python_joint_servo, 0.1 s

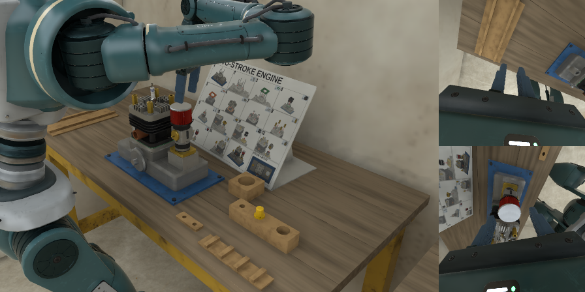R joints 95 38 -90 120 101 -82 145, 350 -76 273, -8 17 -98, -90 -44 -1, 66. L joints 103 99 -98 115 -89 95 -151, 315 471 261, 1 -1 -100, 23 -97 1, 22. Torso joints 435. Base. Camera -237 -821 619, 61 65 -46, 73 -69 0
right.servo_j([1.654, 0.669, -1.567, 2.098, 1.758, -1.428, 2.536])
right.gripper.move(0.066)
left.servo_j([1.795, 1.729, -1.704, 2.013, -1.555, 1.658, -2.627])
left.gripper.move(0.022)
torso.move(0.435)
base.move(0.000, 0.000, 0.000)

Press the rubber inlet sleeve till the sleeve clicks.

right.servo_j([1.496, 0.919, -1.508, 2.113, 1.848, -1.256, 2.361])
right.gripper.move(0.056)
